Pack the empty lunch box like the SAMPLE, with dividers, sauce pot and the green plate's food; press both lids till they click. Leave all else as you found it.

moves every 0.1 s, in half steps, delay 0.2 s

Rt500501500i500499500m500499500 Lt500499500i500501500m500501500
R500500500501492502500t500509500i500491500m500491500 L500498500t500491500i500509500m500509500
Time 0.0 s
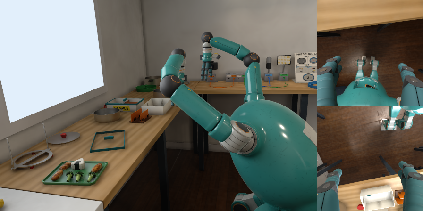C515 R573568661500600500455500411126t500425646i512574647m488574647e635547642 L523586583500600501545500589126t500575645i512426647m488426647e509554514

R500500500500482504500t500512500i500488500m500488500 L500496500t500488500i500512500m500512500
R502500499502472506500t500511500i500489500m500489500 L500496500t500489500i500511500m500511500
R502500499503466508500t500508499i500490499m500490499 Lt500492500i500511500m500511500
R500500500503466508500t500507500i500489500m500489500 Lt500493500i500511500m500511500
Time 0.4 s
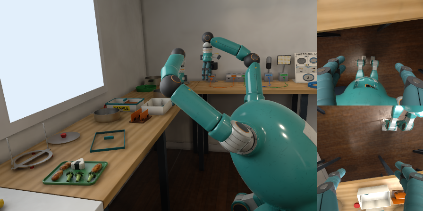C515 R573568661497600500464499407112t500435646i512564647m488564647e636548643 L523585583500600501545500589112t500565646i512436647m488436647e509554514

R500500500503470508500t500506500i500489500m500489500 Lt500494500i500511500m500511500
R500500500500480504500t500506500i500488500m500488500 L500500500t500494500i500511500m500511500
R500500500501492502500t500507500i500490500m500490500 Lt500494500i500511500m500511500
Rt500508500i500496500m500496500 Lt500493500i500511500m500511500
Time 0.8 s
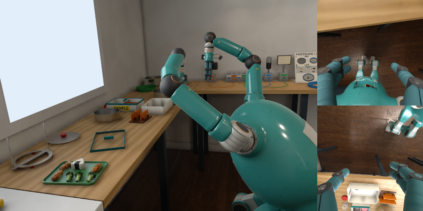C515 R573568661491600501487500401091t500443646i512551647m488551647e639551646 L523585583500600501545500589092t500557646i512448647m488448647e509554514

R500500500500500500500t500508500i500497500m500497500 Lt500492500i500511500m500511500
Rt500503500i500499500m500499500 Lt500491500i500512500m500512500
Rt500506500i500491499m500491499 Lt500491500i500512500m500512500
Rt500501500i500499500m500499500 Lt500491500i500512500m500512500
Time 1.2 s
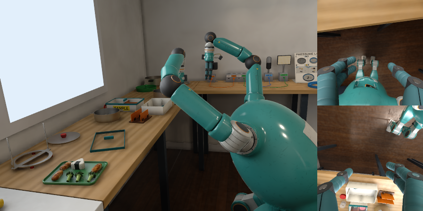C515 R573568661491600501489500401076t500452646i512545647m488545647e639551646 L523585583500600501545500589071t500549646i512461647m488461647e509554514

Rt500504500 Lt500491500i500513500m500513500
Lt500489500i500511500m500511500
Lt500488500i500506500m500506500
Lt500487499i500504499m500504499
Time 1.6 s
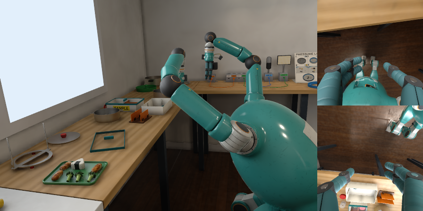C515 R573568661491600501489500401070t500455646i512542647m488542647e639551646 L523585583500600501545500589046t500538646i512475647m488475647e509554514

Lt500490499
Lt500492498i500508498m500508498
Lt500496500i500501500m500501500
Lt500493498i500505499m500505499
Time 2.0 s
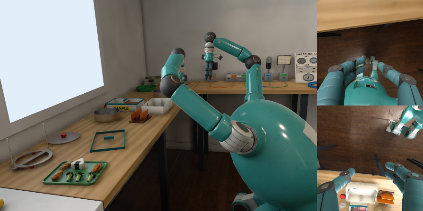C515 R573568661491600501489500401070t500456646i512543647m488543647e639551646 L523585583500600501545500589027t500524645i512481646m488481646e509554514

Lt500499501i500497501m500497501
R500502500e503498505 Lt500494498i500503499m500503499e499496498
Re504496507 Lt500501501i500497501m500497501
Re506492506 L500502500e498490497
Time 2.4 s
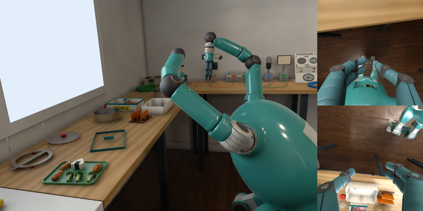C515 R573569661491600501489500401070t500456646i512543647m488543647e639551646 L523585583500600501545500589019t500519645i512483646m488483646e509554514

Re509490506 Le497488495
Re510486508 Le497486495
Re511486510 Le495484496
R499502503e511484510 Le495482496
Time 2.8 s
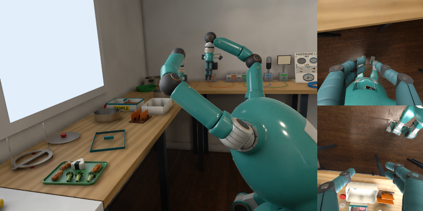C515 R573569661491600501489500401070t500456646i512543647m488543647e640550648 L523585583500600501545500589021t500520645i512482647m488482647e509552514

Re512482511 L500502500e496480493
R500502500e512482511 Le494478494
Re512480511 Le496476493
R500502500e512480511 Le496476493
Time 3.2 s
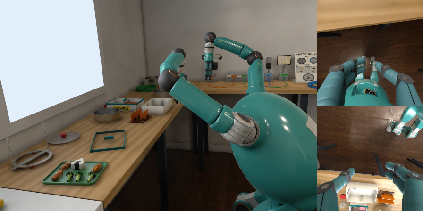C515 R573569661491600501489500401070t500456646i512543647m488543647e643546650 L523585583500600501545500589021t500520645i512481647m488481647e508548513

Re512480511 Le495476496
Re510480512 Le495476496
Re510478512 L500502500e495476496
Re511476510 Le497474495
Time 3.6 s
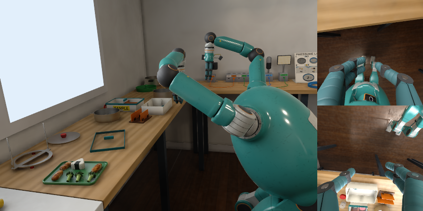C515 R573569661491600501489500401070t500456646i512543647m488543647e646542652 L523586583500600500545500589021t500520645i512481647m488481647e507543511

Re511476510 Le498472497
Re509476511 Le498472497
Re510472508 Le498472497
Re510470505 Le501470497
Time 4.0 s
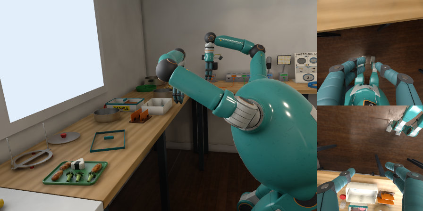C515 R573569661491600501489500401070t500456646i512543647m488543647e648536654 L523586583500600501545500589021t500520645i512481647m488481647e506537511

Re509468503 Le501470497
Re508464502 Le503470498
Re509460499 Le505468497
Re509456496 Le506470498
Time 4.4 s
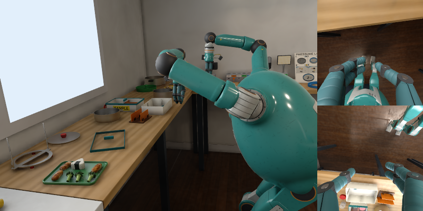C515 R573569661491600501489500401070t500456646i512543647m488543647e650530656 L523586583500600500545500589021t500520645i512481647m488481647e506530510

Re507458493 Le506474498
R503498501e505462492 L499498498e506478498
Re505470492 Le506484498
Re503472493 Le506484498
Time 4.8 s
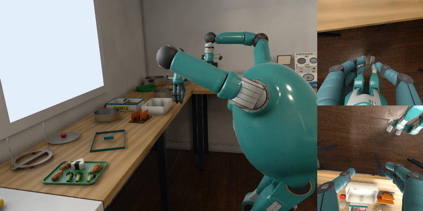C515 R573569661492600501488500401070t500456646i512543647m488543647e652520655 L523586583500600500545500589021t500520645i512481647m488481647e508524510

L502500499
Re501484494 Le504488500
R500498500
hold
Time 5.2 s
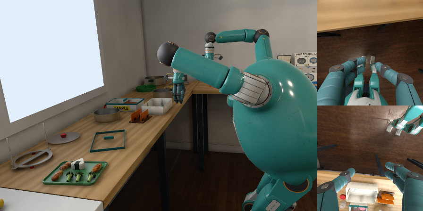C515 R573569661492600501489500401070t500456646i512543647m488543647e653514653 L523586583500600500545500589021t500520645i512481647m488481647e509521510

hold
hold
R500498500
hold
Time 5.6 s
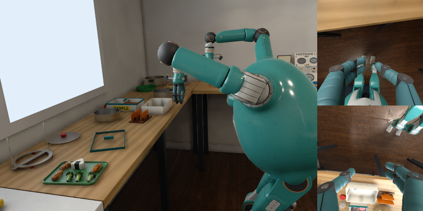C515 R573569661491600501489500401070t500456646i512543647m488543647e652513653 L523586583500600500545500589021t500520645i512481647m488481647e509520510

hold
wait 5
L494502483500494500500
L485504462500486500500
L473510432500476500500
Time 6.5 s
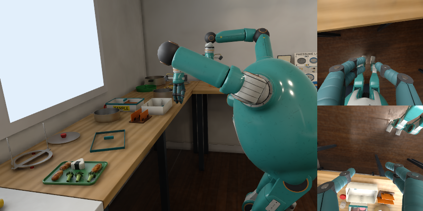C515 R573569661491600501488500401070t500456646i512543647m488543647e653513653 L523585583500600501545500589021t500520645i512481647m488481647e509520510

L463514405500464500500
L457516389500454500500
L456516388500450500500e497498388
L455516386497448499500e507496389
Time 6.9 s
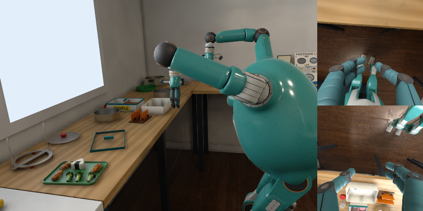C515 R573569661491600501489500401070t500456646i512543647m488543647e653513653 L516588566500600501524499597021t500520645i512481647m488481647e506520495

L455516386497444499500
L455518386499442498500
L455518386500442500500
L457516385498442501500
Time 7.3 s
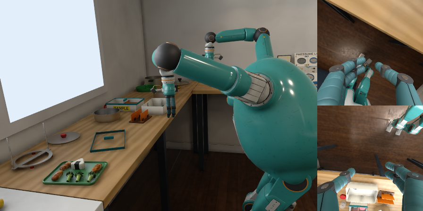C515 R573569661491600501489500401070t500456646i512543647m488543647e653512652 L506592541500600501482499598021t500520645i512481647m488481647e506520470

L457516385497440499500
L455516386498442501500
L455518386498444501500
L454518384498446501500
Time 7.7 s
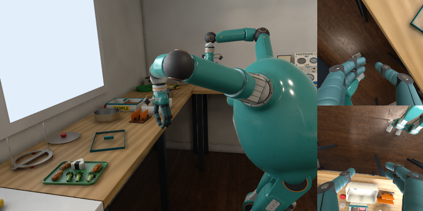C515 R573569661491600501489500401070t500456646i512543647m488543647e653512652 L496596516500600501441500581021t500520645i512481647m488481647e513525446

L455518386497448499500
L456516391500452500500
L461514399500460500500
L470510424498472501500
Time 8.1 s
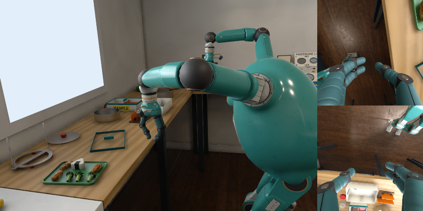C515 R573568661491600501489500401070t500456646i512543647m488543647e653512652 L486600491500600500414500551021t500520645i512481647m488481647e524531430

L480506451498482501500
L490504478
hold
hold
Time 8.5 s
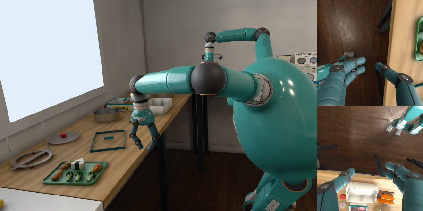C515 R573568661491600501489500401070t500456646i512543647m488543647e653512652 L480602476500600500406500533021t500520645i512481647m488481647e531533423

hold
L500498500
hold
B501499500
B503496500
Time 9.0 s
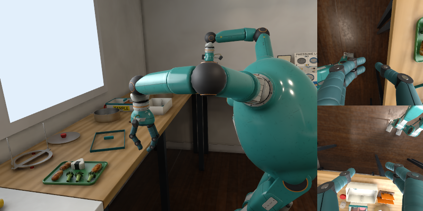C515 R573568661491600501489500401070t500456646i512543647m488543647e653512652 L480602476500600500406500534021t500520645i512481647m488481647e532533422

B505493500
B507491499
B509488499
B511485499
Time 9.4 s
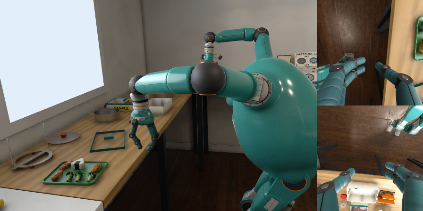C515 R573568663491600501488500401070t500456646i512543647m488543647e652512654 L480602478500600500406500534021t500520645i512481647m488481647e531533424

B513483500
B514481500
B516479499
B518476498
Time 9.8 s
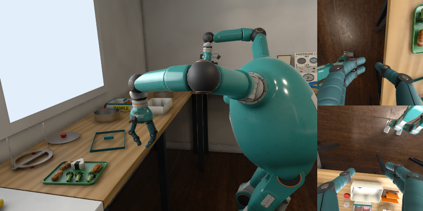C515 R572568672491600501488500401070t500456646i512543647m488543647e651512662 L478602487500600500406500534021t500520645i512481647m488481647e530533432

B519474499
L499500503 B521472499
B523470499
B524468499
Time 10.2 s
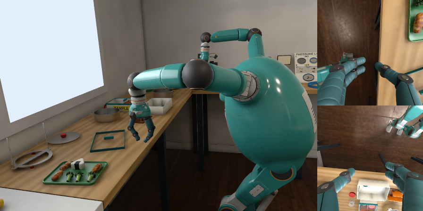C515 R570568685491600501488500401070t500456646i512543647m488543647e649512674 L476602501500600500406500534021t500520645i512481647m488481647e527533445

B524467499
B525466498
B527465498
B528463498
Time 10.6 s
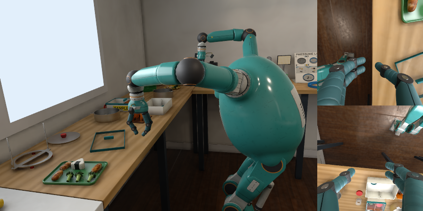C515 R567569703491600501488500401070t500456646i512543647m488543647e647512691 L472602519500600500406500535021t500520645i512481647m488481647e524533463

B528462498
B529461498
B529461499
B529461499
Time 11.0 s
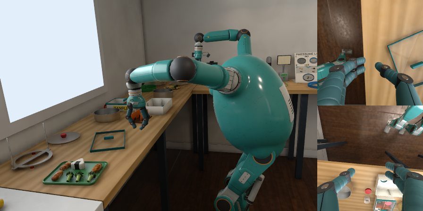C515 R565569723491600501487500401070t500456646i512543647m488543647e644512711 L468602540500600500406500535021t500520645i512481647m488481647e520533483

B530461498
B530461498
B529461498
B529461498
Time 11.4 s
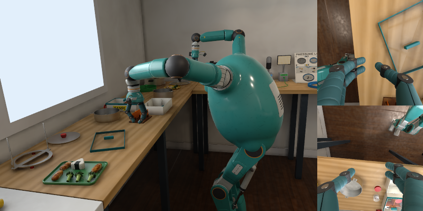C515 R562568745491600501486500401070t500456646i512543647m488543647e641512732 L465602562500600500407500536021t500520645i512481647m488481647e516533505

B529461498
B528462499
B527463499
B527465499
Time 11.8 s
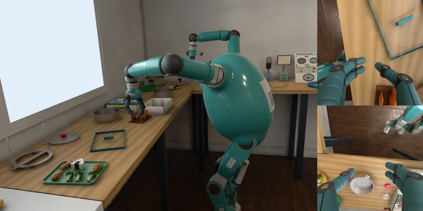C515 R559568767491600501486500401070t500456646i512543647m488543647e639512753 L461602584500600500407500536021t500520645i512481647m488481647e512533527

B526466498
B524467498
B523468499
B522470499
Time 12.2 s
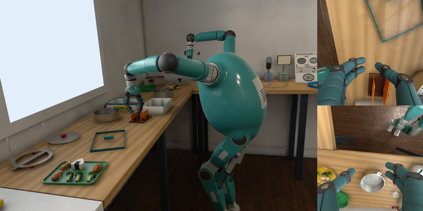C515 R557569786491600501485500401070t500456646i512543647m488543647e636512772 L458602604500600500407500537021t500520645i512481647m488481647e508533546

B521473499
B520475499
B518477499
B516479499
